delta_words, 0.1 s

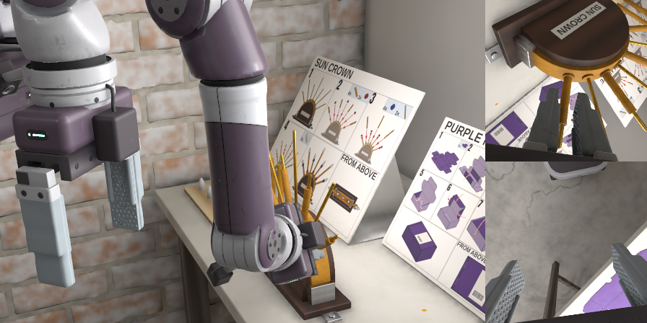R -138 243 502, 0 100 0, 38 0 92, 94. L 73 432 841, 39 46 80, -20 -81 56, 18. Base. Camera 1317, -2 34 94, 100 5 0

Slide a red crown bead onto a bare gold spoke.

R left 1 near 1 tipaway 0 L left 32 up 5 away 2 tipnear 2 ccw 2 tipright 2 open 3 B500500500
